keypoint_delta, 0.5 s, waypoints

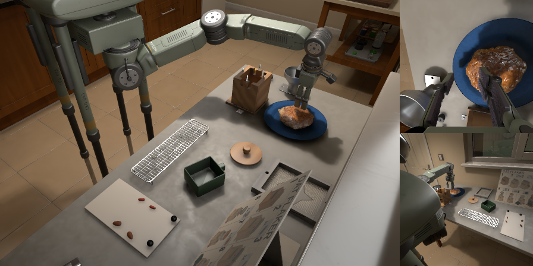R 397 645 905, 10 98 15, -55 18 -82, 52. Base. Camera 711, 1 67 74, 100 -1 0

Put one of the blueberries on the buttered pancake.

R502446468476518464474491462
